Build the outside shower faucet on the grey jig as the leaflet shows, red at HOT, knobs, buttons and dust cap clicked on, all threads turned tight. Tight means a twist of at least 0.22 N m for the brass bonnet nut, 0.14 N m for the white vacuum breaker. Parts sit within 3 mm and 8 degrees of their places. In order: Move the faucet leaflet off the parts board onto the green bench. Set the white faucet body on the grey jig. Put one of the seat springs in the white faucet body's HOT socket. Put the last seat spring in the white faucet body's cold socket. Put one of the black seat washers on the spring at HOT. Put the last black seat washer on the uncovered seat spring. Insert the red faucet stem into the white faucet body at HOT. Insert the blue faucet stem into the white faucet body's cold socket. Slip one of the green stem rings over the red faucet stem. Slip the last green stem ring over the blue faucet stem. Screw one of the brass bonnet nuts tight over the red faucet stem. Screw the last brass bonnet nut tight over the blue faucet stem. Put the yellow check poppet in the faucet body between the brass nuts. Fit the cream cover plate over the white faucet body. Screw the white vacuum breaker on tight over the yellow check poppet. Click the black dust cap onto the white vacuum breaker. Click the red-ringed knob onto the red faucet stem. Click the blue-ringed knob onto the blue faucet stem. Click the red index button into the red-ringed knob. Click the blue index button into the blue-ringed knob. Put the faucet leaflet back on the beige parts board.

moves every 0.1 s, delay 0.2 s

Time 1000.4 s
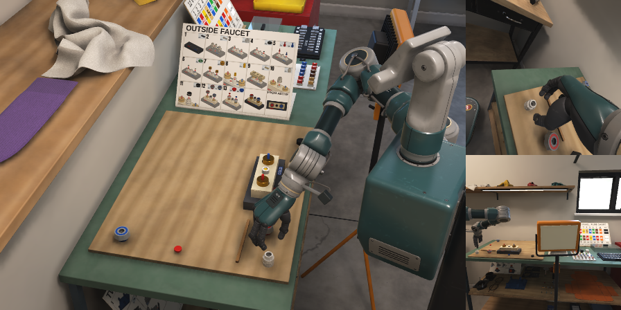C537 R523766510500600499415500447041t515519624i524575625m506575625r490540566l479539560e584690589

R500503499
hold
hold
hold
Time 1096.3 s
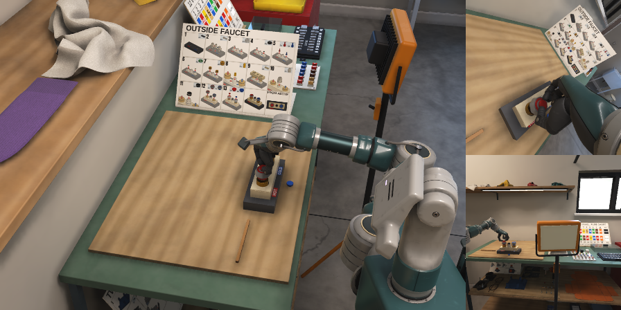C537 R520757573500600500468500595008t518530607i518561609m506545563r490543556l478542551e609720529

R499503499
R500504499
R500504498
R500505499i501493496e498506500
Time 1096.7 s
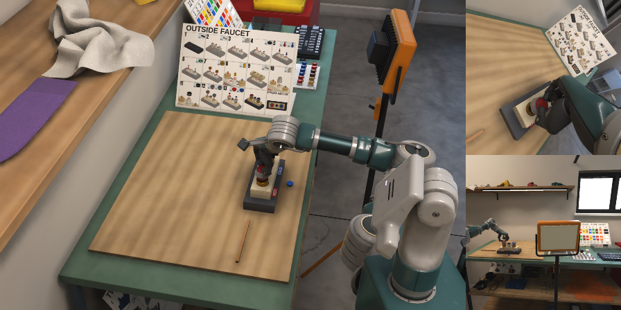C537 R520757573500600500468500595008t518530607i518561609m506545563r490543556l478542551e609720528

R500507499t500506497i501492496e498506500
R500507499i502490495e499503500
Rt500508496
Rt500509496i502488495
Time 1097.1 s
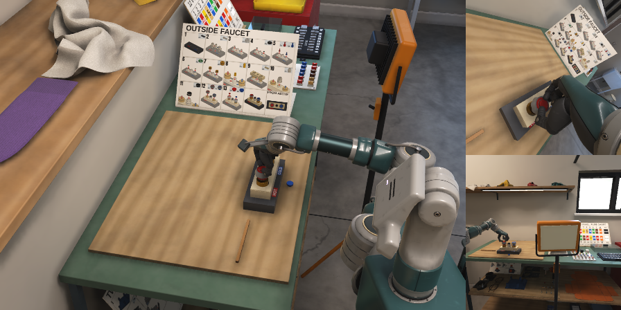C537 R520758573500600500468499595008t518531606i518562608m506545563r490543556l478542551e609721528

Rt500510495i502487494
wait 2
R499503499
R499501499t501508497i502490496
R499500499t500503499i501497499
Rt500499500i500501500
Rt500498500i500502500
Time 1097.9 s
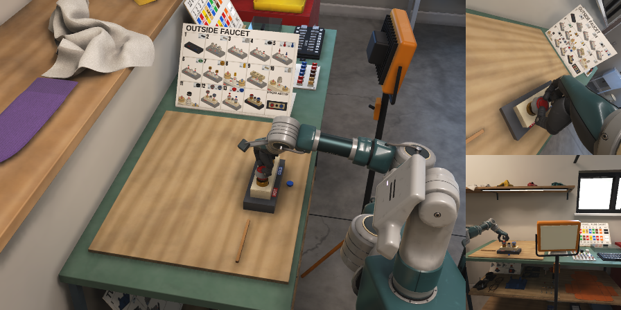C537 R519758573500600500468500595008t518530607i518561608m506545563r490543556l478542551e609721528

Rt500497500
Ri499503500
hold
Rt500501499i499503500
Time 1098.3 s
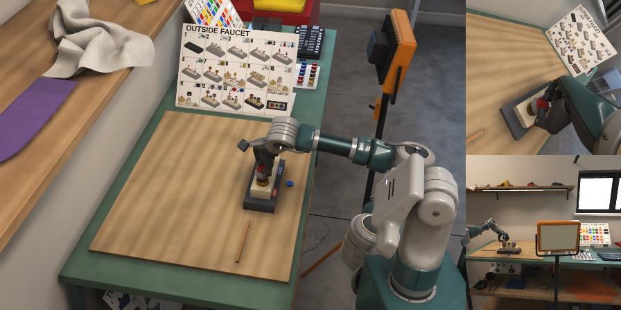C537 R519758573500600500468500595012t518528607i518563608m506545563r490543556l478542551e609721528

R500498499t500501500
R500491499
R500484499i500501500m500499502r500499502l500499501
R499479498m500499505r500498503l501498503
R499480499m500500506r500497505l501498505e494500503
